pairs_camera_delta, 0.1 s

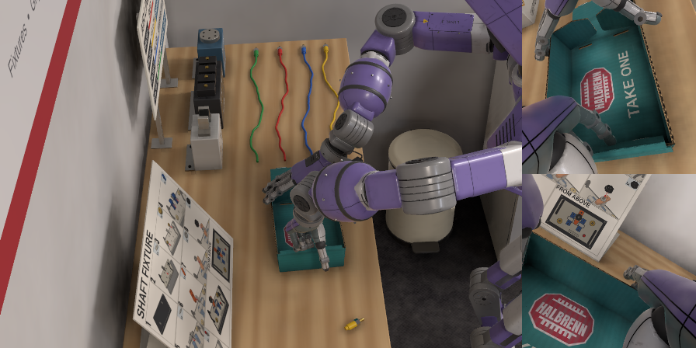R 110 70 2044, 4 80 60, -100 6 -1, 96, tips 17 -37 105, 27 143 97, 5 145 110, -17 145 97. L 120 186 1907, 23 91 34, 40 23 -89, 43, tips 15 -4 123, 25 -86 126, 5 -38 58, -10 -38 58. Base. Camera 1498, -6 -73 -68

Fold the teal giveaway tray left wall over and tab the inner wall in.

R: position x=-1 y=+11 z=+12 rotation rx=+0.5 ry=-1.5 rz=+1.9 thumb thumb_x=-3 thumb_y=+1 thumb_z=+0 index index_x=+0 index_y=+0 index_z=+0 middle middle_x=+0 middle_y=-2 middle_z=+2 ring ring_x=+0 ring_y=+0 ring_z=+0 | L: position x=+1 y=+18 z=+3 rotation rx=-5.2 ry=+2.4 rz=-2.8 grip=-2 thumb thumb_x=-1 thumb_y=+0 thumb_z=+0 index index_x=-2 index_y=+8 index_z=+0 middle middle_x=+1 middle_y=-3 middle_z=+5 ring ring_x=+0 ring_y=-1 ring_z=-1
